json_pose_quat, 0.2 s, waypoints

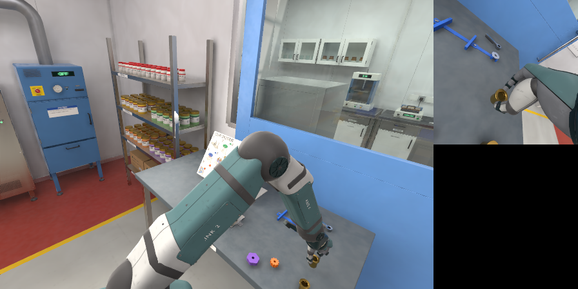R 216 -567 66, 0 0 -100, 24 -97 0, 18, tips 15 22 124, 15 65 125, 6 44 69. Base. Camera -208 -69 729, 89 -22 -40, -22 -97 5
{"arm": {"position": [0.216, -0.567, 0.066], "rotation": [0.000, 0.993, 0.121, 0.000], "gripper": 0.018, "thumb": [0.015, 0.022, 0.124], "index": [0.015, 0.065, 0.125], "middle": [0.006, 0.044, 0.069]}, "base": [0.000, 0.000, 0.000]}

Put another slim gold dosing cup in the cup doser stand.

{"arm": {"position": [0.234, -0.544, 0.114], "rotation": [0.000, 0.990, 0.142, 0.000], "gripper": 0.003, "thumb": [0.016, 0.033, 0.122], "index": [0.017, 0.056, 0.123], "middle": [0.006, 0.044, 0.066]}}
